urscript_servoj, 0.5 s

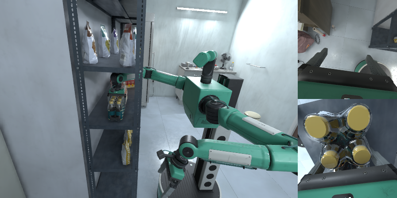R joints 100 23 -94 77 98 -92 -35, 679 -100 1021, 1 0 -100, 100 -1 1, 110. L joints 76 110 -82 129 -98 62 -158, 396 532 949, 39 0 -92, -1 -100 -1, 110. Torso joints 595. Base. Camera 515 981 1518, -7 -92 -38, -100 5 6
servoj([1.7372, 0.4031, -1.6381, 1.3495, 1.7091, -1.5973, -0.6173]) # right
rq_move(0) # right
servoj([1.3291, 1.9118, -1.4304, 2.2472, -1.7170, 1.0745, -2.7617]) # left
rq_move(0) # left
set_torso([0.595])
set_base([0.000, 0.000, 0.0000])

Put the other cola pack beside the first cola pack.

servoj([1.7376, 0.4076, -1.6376, 1.3540, 1.7093, -1.5985, -0.6173]) # right
servoj([1.3297, 1.9118, -1.4295, 2.2475, -1.7163, 1.0756, -2.7616]) # left
